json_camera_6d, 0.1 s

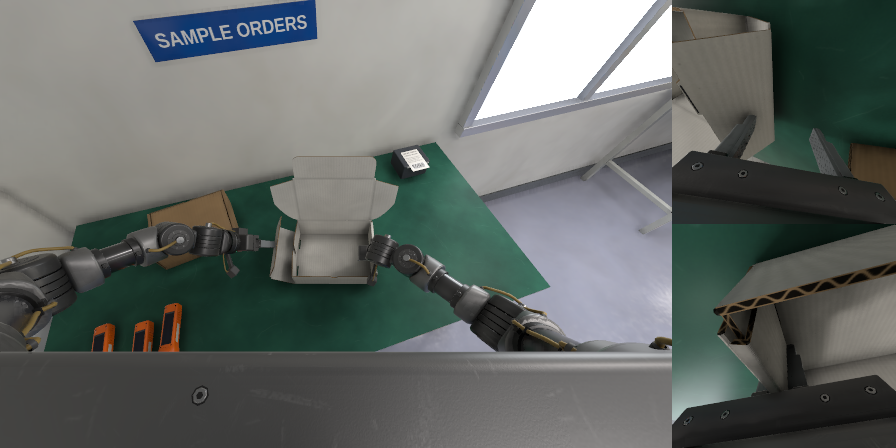R 124 105 897, 0 15 99, -100 0 0, 9. L -248 69 853, 42 12 90, -91 6 42, 75. Base. Head 0 57. Camera 840, 0 -54 -84
{"right": {"position": [0.124, 0.105, 0.897], "rotation": [-0.003, 0.989, -0.151, -1.000, -0.003, 0.005], "gripper": 0.009}, "left": {"position": [-0.248, 0.069, 0.853], "rotation": [0.006, 0.990, -0.137, -0.906, 0.064, 0.419], "gripper": 0.075}, "base": [0.000, 0.000, 0.000], "head": [0.000, 1.001]}

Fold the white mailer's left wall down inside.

{"right": {"position": [0.124, 0.106, 0.901], "rotation": [-0.004, 0.991, -0.135, -1.000, -0.003, 0.006], "gripper": 0.009}, "left": {"position": [-0.208, 0.056, 0.839], "rotation": [0.005, 0.990, -0.138, -0.911, 0.061, 0.407], "gripper": 0.081}, "base": [0.000, 0.000, 0.000], "head": [0.001, 1.001]}
